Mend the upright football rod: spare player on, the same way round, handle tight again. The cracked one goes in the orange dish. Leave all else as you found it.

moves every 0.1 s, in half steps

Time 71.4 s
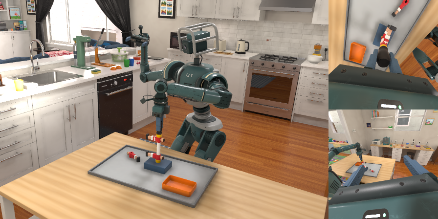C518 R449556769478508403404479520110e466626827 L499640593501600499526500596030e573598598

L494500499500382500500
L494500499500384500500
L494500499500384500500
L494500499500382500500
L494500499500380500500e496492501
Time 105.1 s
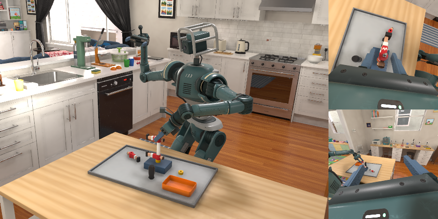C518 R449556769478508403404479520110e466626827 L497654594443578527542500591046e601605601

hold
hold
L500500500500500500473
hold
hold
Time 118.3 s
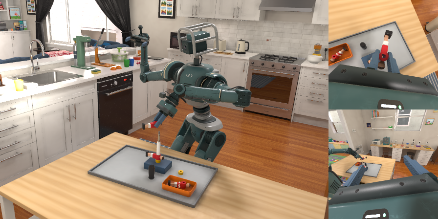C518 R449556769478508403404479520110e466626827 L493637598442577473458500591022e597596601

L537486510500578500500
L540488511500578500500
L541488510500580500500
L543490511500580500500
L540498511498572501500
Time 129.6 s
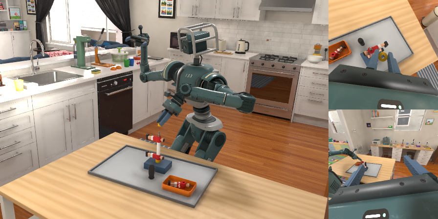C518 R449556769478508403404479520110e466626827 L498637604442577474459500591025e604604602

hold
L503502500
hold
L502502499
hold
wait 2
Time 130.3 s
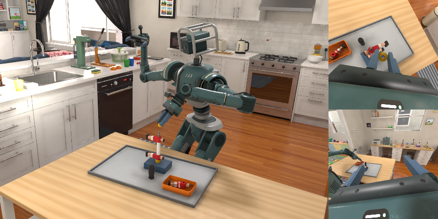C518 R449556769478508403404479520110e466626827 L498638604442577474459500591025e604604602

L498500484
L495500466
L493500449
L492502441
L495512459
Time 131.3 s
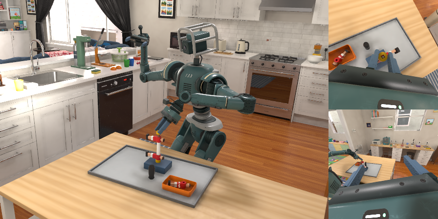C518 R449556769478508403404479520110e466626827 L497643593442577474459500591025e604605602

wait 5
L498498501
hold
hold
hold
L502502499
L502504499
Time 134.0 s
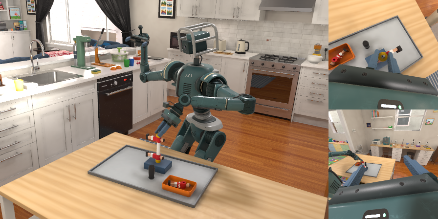C518 R449556769478508403404479520110e466626827 L497648593442577474459499591025e605606602

L500500500500500500507
hold
hold
L500490500
L500470500
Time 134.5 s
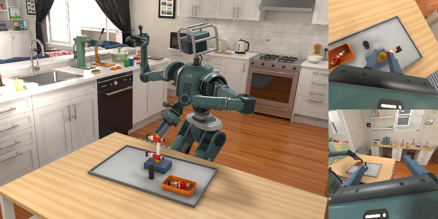C518 R449556769478508403404479520110e466626827 L497646593442577474459499591032e605606602

L499454496503496498500
L497450485511490492500
L493474470525476484500e453482487
L488516452541460475500e429478480
L484548437547446466500
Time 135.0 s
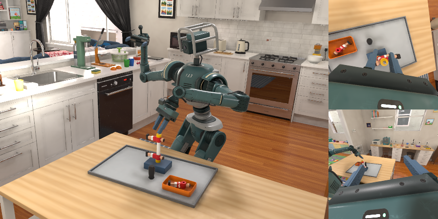C518 R449556769478508403404479520110e466626827 L495641585459589482439488578032e595602600

L485562432547438459500
L485570435541436458514
L487582438532438459500
L492594451523452466500
L494600467512468479500
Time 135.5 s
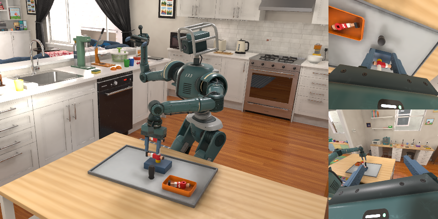C518 R449556769478508403404479520110e466626827 L492662570498600500406498535046e565603598

L497590482505484489500
L500568493499494496500
L500540497
L502518499
hold
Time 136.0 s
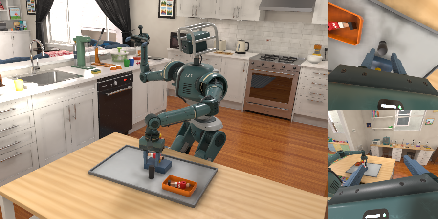C518 R449556769478508403404479520110e466626827 L491675569501600500405501531046e559609599

hold
hold
L502514496
L504530495
L503544498
L502548499
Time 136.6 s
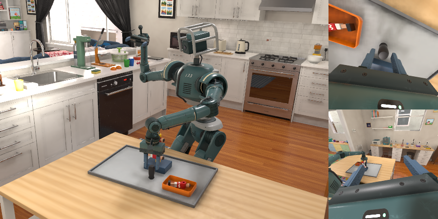C518 R449556769478508403404479520110e466626827 L492679568501600500405501531046e559611599

L500542500
L500530500
L500516500
hold
hold
L500500500500500500480
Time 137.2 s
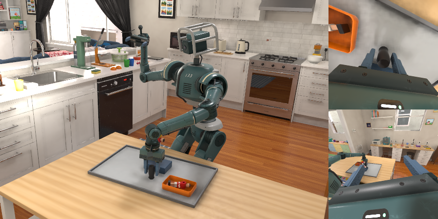C518 R449556769478508403404479520110e466626827 L492687568501600500405501531046e558614600

hold
hold
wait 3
L500500500500500500495
hold
hold
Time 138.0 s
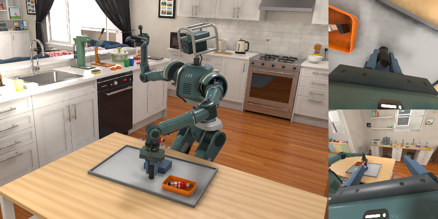C518 R449556769478508403404479520110e466626827 L492687568501600500405501531030e558614600

L500482500
L498462501500498500500
L498444504500494500500e506470495
L495436511500486500500
L488426521500470500500
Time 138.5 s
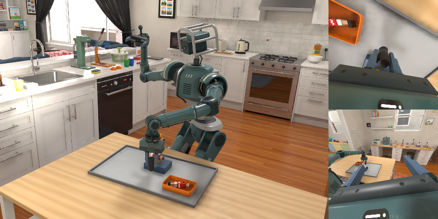C518 R449556769478508403404479520110e466626827 L491675569501600499403501523030e560609599

L481420531502454499500
L476414545502436499500
L474414553502424499500
L483412555500416500500
L495412555502416499500
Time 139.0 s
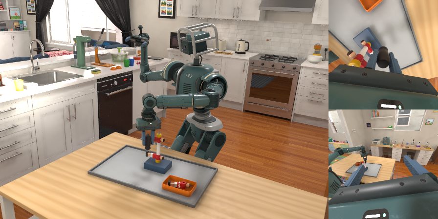C518 R449556769478508403404479520110e466626827 L486652582501600499408500460030e559600599

L514412554502414499500
L527414552502416499500
L534418547502420499500e534464500
L534430544502426499500
L524470530502450499500
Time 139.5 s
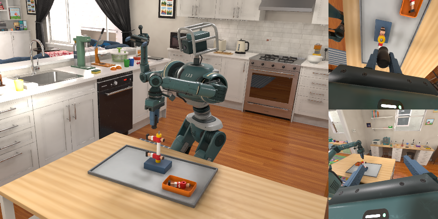C518 R449556769478508403404479520110e466626827 L493632594501600499456500410030e567591599

L513508515502474499500
L505518504502490499500
hold
hold
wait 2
L503500498499500498500
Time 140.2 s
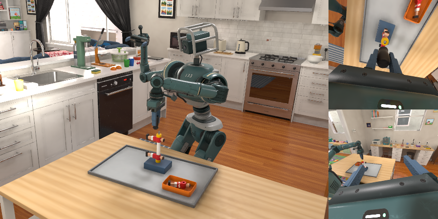C518 R449556769478508403404479520110e466626827 L494634595501600500463500407030e569592599

L508500497
L509500496499500498500
L509500496
L510500497
L510500497
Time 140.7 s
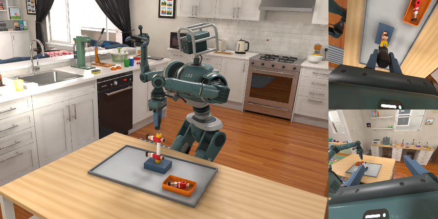C518 R449556769478508403404479520110e466626827 L497634594502600499463500407030e570592599

L509500496
L509500496
L508504497
L506506498
L502510499
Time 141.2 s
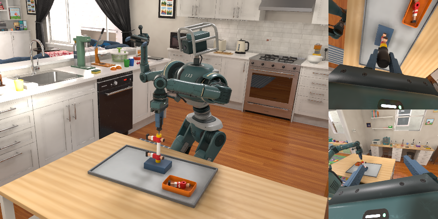C518 R449556769478508403404479520110e466626827 L499635593502600499463500407030e572593598

L500510500
L500510500
L500510500
L500510500
L500510500
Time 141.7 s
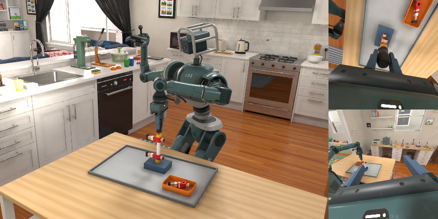C518 R449556769478508403404479520110e466626827 L499638593502600499463500407030e573594598

L500510500
L500510500
hold
L500500500
L498500501
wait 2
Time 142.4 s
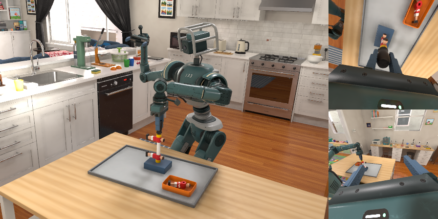C518 R449556769478508403404479520110e466626827 L499639593502600499463500407030e573594598

hold
hold
L497500500500524500500
L497500500500552500500
L498500501501584502500
L498500501501606502500
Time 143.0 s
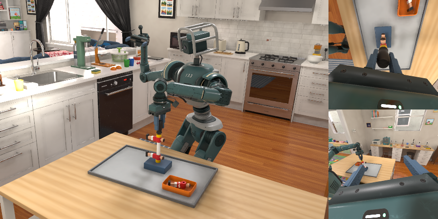C518 R449556769478508403404479520110e466626827 L499639593502600499427501432030e573595598

L498500501500618500500
L498500501500620500500
L498500501503622500500e500500500
L498502501503620500500
L498502501502618499500
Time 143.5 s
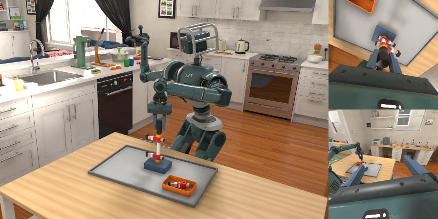C518 R449556769478508403404479520110e466626827 L499639593502600499406502533030e573596598

L498502501500620500500
L498502501501620502500e500498500
L500502500503622500500
L500502500503620500500
L500502500503620500500
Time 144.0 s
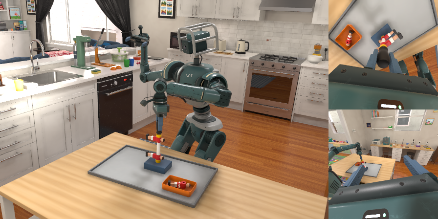C518 R449556769478508403404479520110e466626827 L499639593502600499486501599030e573596598

L500502500503620500500
L500502500503618500500
L500502500503618500500e500498500
L500502500502620499500
L500502500502620499500
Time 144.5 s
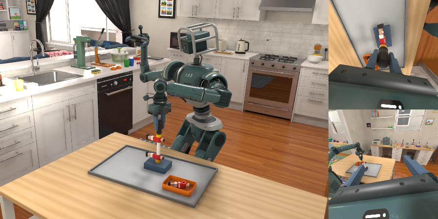C518 R449556769478508403404479520110e466626827 L499639593502600499581500558030e573597598

L500502500502620499500
L500502500502620499500
L500502500503620498500e496496501
L500502500502620499500
L499502498502620499500
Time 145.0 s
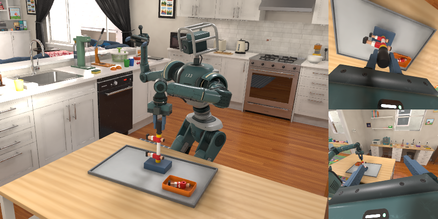C518 R449556769478508403404479520110e466626827 L499639593502600499589498455030e573597598

L499502498502620499500
L499502498500614500500
L499502498500596500500
L499502498500570500500
L499500498500538500500
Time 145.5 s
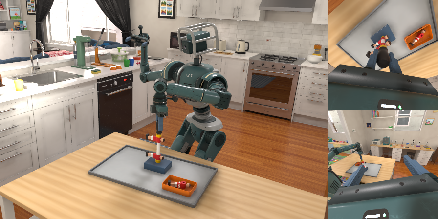C518 R449556769478508403404479520110e466626827 L499640593502600499526499404030e572599598

L499500498500514500500
hold
hold
L499502498500498500510
L499502498500498500509
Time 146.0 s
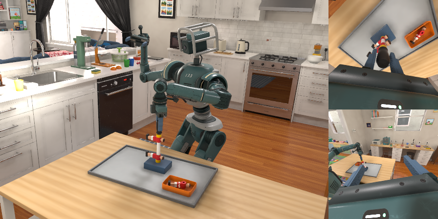C518 R449556769478508403404479520110e466626827 L499640593502600499524499403039e572599598

L500500500
hold
L498498501500494500500
L500500500500462500500e503492500
L500500500500424500500
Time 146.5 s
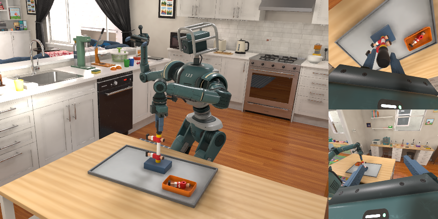C518 R449556769478508403404479520110e466626827 L499640593502600499542498409039e572598598

L500500500500396500500
L500500500499384498500
L500500500499380498500
L500500500498378501500
L500500500498378501500e506494501
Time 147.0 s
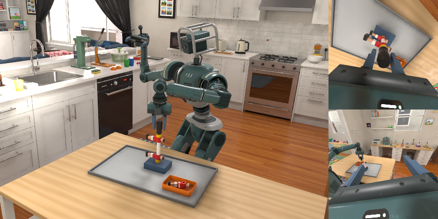C518 R449556769478508403404479520110e466626827 L499640593502600499600498492039e572598598

L501500502500378500500
L501500502500376500500
L500500500499376498500
L500500500499378498500
L498500501498378501500e503496500
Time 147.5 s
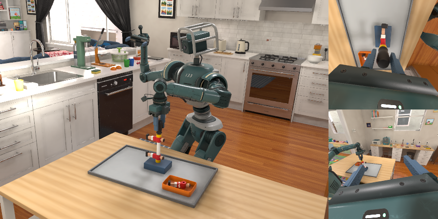C518 R449556769478508403404479520110e466626827 L499640594502600500552499586039e572597598

L500500500498378501500
L500500500499378498500
L500500500499378498500
L500500500498378501500e503494500
L500500500498378501500
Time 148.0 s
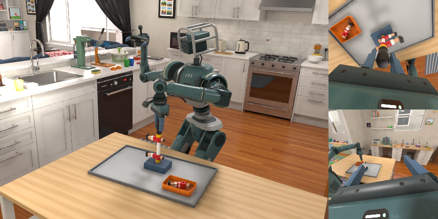C518 R449556769478508403404479520110e466626827 L499640593502600499446502584039e573597598

L500500500500378500500
L500500500499380498500
L500500500499378498500
L500500500498378501500e503494500
L500500500498382501500
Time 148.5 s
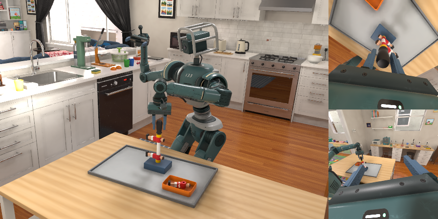C518 R449556769478508403404479520110e466626827 L499640593502600499401501490039e573596598

L500500500500402500500
L500502500500430500487
L500500500500462500500
hold
hold
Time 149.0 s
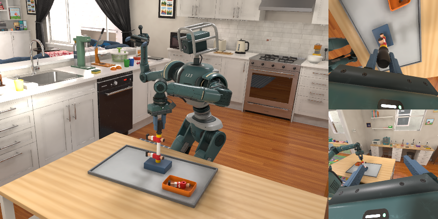C518 R449556769478508403404479520110e466626827 L499640593502600499414501448030e573596598

L500500500500506500500
L500500500502540499495
L500500500502578499500
L500500500500604500500e498494501
L500500500500614500500
